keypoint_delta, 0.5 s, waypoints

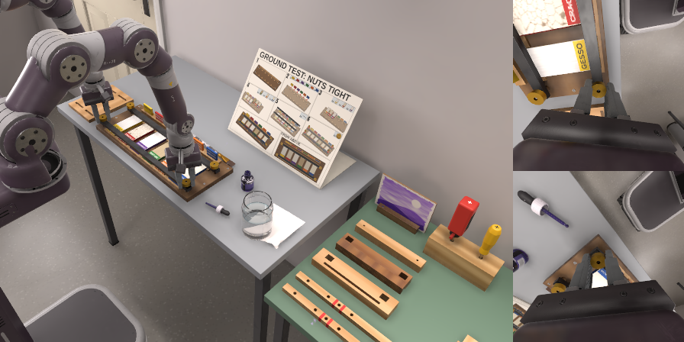R -188 954 988, 0 100 0, -96 0 -27, 27. L -509 954 1301, 0 100 0, -89 0 -45, 25. Base. Camera 1828, 1 68 74, 100 -2 0

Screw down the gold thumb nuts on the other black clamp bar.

R499500500470499473533499528 L500500498524499533476499469 B500500500
